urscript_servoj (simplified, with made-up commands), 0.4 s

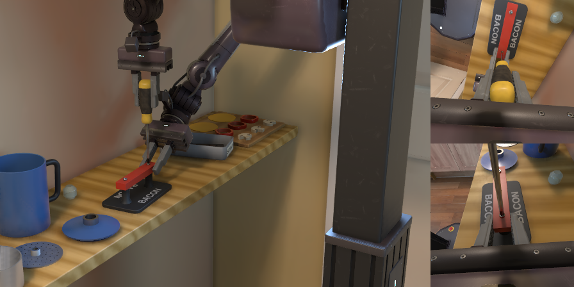R joints 61 36 -118 72 -6 38 -139, 431 -60 902, -9 83 -55, 99 10 0, 25. L joints 98 -1 -116 87 -64 10 102, 432 -53 1061, 0 0 -100, 97 24 -1, 28. Torso joints 930. Base. Camera -477 1169 1500, 48 -81 -33, -86 -52 1
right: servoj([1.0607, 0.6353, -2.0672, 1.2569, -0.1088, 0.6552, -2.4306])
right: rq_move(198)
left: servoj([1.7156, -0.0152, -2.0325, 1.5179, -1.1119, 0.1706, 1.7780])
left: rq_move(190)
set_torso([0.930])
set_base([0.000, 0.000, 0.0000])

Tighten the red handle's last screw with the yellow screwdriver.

right: servoj([1.0572, 0.6290, -2.0671, 1.2476, -0.1093, 0.6547, -2.4294])
right: rq_move(254)
left: servoj([1.7974, -0.0754, -2.1655, 1.5402, -0.9683, 0.2412, 1.0654])
left: rq_move(255)
set_torso([0.932])
set_base([0.000, 0.000, -0.0002])
